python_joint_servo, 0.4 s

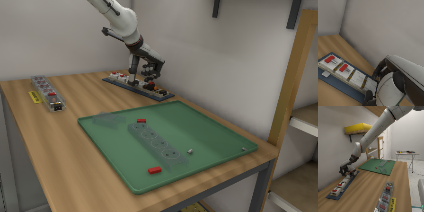R joints -7 26 101 25 21 -41, 717 142 22, 0 6 -100, 95 30 2, 22, tips 24 36 154, 24 95 156, 9 64 89, -15 61 80, -32 59 72. Torso joints 404. Camera 207 -762 365, 51 77 -38, 85 -53 8
arm.servo_j([-0.122, 0.451, 1.768, 0.438, 0.363, -0.713])
arm.gripper.move(0.022)
arm.move_thumb(0.024, 0.036, 0.154)
arm.move_index(0.024, 0.095, 0.156)
arm.move_middle(0.009, 0.064, 0.089)
arm.move_ring(-0.015, 0.061, 0.080)
arm.move_little(-0.032, 0.059, 0.072)
torso.move(0.404)

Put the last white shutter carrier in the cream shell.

arm.servo_j([-0.121, 0.445, 1.768, 0.421, 0.378, -0.703])
arm.move_thumb(0.024, 0.035, 0.154)
arm.move_index(0.024, 0.096, 0.156)
arm.move_middle(0.009, 0.064, 0.090)
arm.move_little(-0.031, 0.059, 0.072)
